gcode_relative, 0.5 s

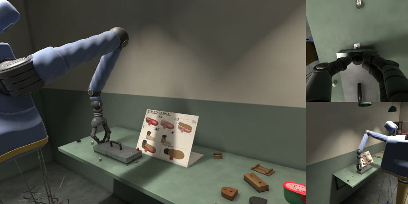R 628 47 76, 0 0 -100, 98 -21 0, 28, tips 0 -26 176, 15 25 178, -15 25 178. Base. Camera -291 -1168 620, 77 61 -20, 60 -79 -8

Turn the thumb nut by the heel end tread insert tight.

G91 G1 X-0.8 Y-0.1 Z-1.3 A0.0 B0.0 C-0.7 S20.2
M100 (thumb) 0.0 4.2 0.0
M100 (index) 0.0 -4.5 0.7
M100 (middle) 0.0 -2.2 0.1
